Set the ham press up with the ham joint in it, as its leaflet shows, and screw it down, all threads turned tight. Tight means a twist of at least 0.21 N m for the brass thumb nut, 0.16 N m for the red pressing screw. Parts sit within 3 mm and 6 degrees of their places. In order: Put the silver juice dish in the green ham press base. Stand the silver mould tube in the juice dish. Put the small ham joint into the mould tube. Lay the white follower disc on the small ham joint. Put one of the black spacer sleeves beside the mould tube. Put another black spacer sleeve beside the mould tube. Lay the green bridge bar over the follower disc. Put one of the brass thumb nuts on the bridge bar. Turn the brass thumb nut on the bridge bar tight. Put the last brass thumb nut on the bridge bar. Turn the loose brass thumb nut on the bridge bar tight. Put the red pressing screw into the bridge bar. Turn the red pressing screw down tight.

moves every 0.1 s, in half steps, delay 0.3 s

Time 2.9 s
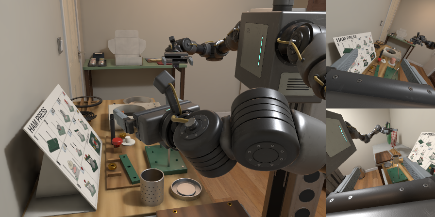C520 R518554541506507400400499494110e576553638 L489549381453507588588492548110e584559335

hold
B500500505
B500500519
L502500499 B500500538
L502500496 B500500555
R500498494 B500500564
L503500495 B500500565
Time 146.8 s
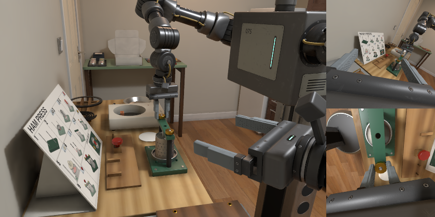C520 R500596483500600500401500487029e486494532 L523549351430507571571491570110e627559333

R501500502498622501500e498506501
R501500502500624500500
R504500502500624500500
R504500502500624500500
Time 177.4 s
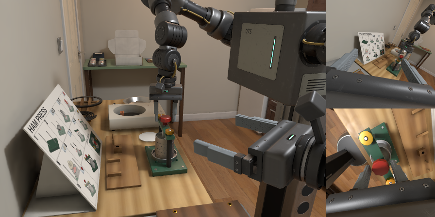C520 R503592466500600500401500483051e494483514 L523549351430507571571492570110e627559333

R500500500500382500500e500498500
R500500503500382500500
R498500501498380501500
R498500501500382500500
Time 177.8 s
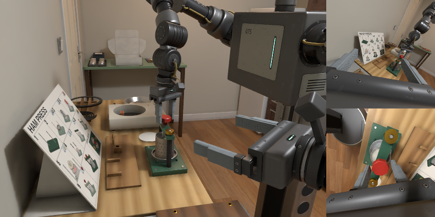C520 R503592466500600500442500418051e496481512 L523549351430507571571491570110e627559333

R500500500500406500500
R502500499500446500500
hold
hold
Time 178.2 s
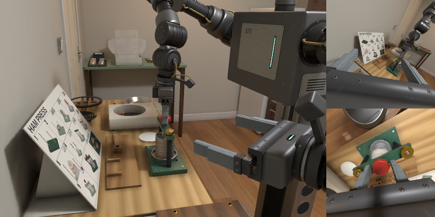C520 R503592466500600499508499400051e496480512 L523549351430507571571492570110e627559333

R500500503
R501500502500500500482
hold
hold
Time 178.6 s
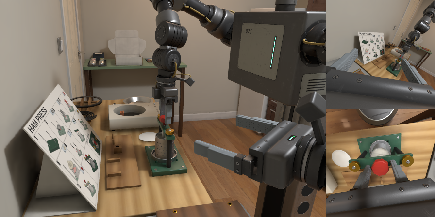C520 R503592466500600499531499405051e497479511 L523549351430507571571492570110e627559333

hold
R498500501500508500500
R498500501500544500500
R500500500500584500500e495508504
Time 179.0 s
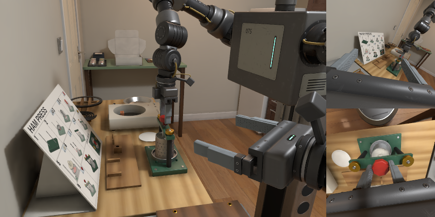C520 R503592466500600499531499405041e497479511 L523549351430507571571492570110e627559333

R500500500500612500500
R500500500500618500500
R498500501500620500500
R498500501499620498500
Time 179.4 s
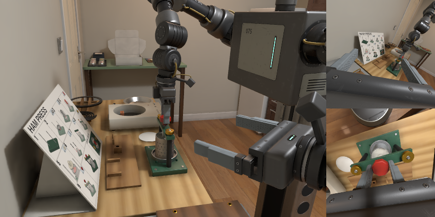C520 R503593466500600499496499400041e496481512 L523549351430507571571491570110e627559333

R498500501499620498500e491514508
R500500500499620498500
R500500500500618500500
R500500500500618500500
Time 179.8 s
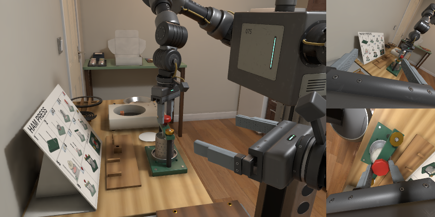C520 R503593466500600499427499432041e493484515 L523549351430507571571492570110e627559333

R501500502499618498500
R501500502499618498500e491516511
R501500502499618498500
R501500502500620497500
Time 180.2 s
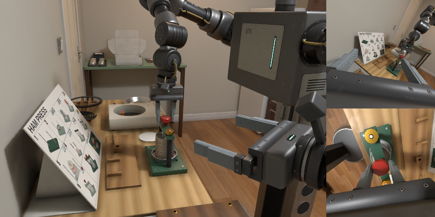C520 R503593466499600500400499504041e491488516 L523549351430507571571492570110e627559333

R501500502499618498500
R501500502499618498500e492516507
R500500500499618498500
R500500500499620498500
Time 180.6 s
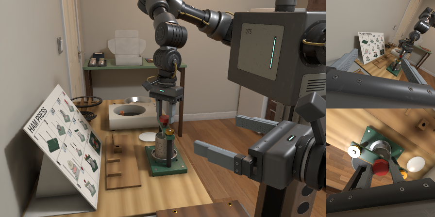C520 R503593466499600500432500573041e490491517 L523549351430507571571491570110e627559333

R500500500499620498500
R500500500499618498500e494516508
R500500500499618498500
R500500500498618501500
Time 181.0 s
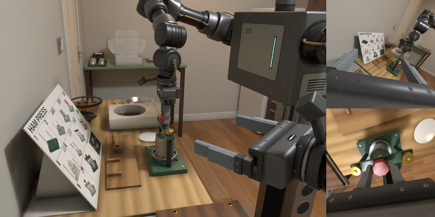C520 R503593466499600500504500600041e488495518 L523549351430507571571492570110e627559333

R500500500498618501500
R500500500500618500500e494514505
R500500500499618498500
R500500500498618501500e497508503
